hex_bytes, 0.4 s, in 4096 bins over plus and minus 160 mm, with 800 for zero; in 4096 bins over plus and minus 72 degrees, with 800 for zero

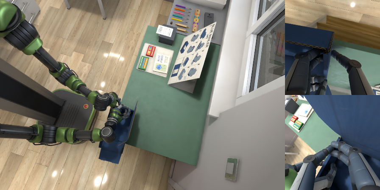R -59 1152 246, 54 69 48, 36 33 -87, 0, tips 0 -4 145, 12 4 146, -12 0 141. L -114 1203 275, 30 94 -19, 21 13 97, 6, tips 0 3 145, 12 -19 145, -12 -20 146. Base. Camera 1995, 3 96 29, 100 -3 0

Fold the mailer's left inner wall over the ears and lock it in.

7FC801802800800800FEC8007F0805800800800800800800800800800800800800FFF800800800800800800800800800800800800
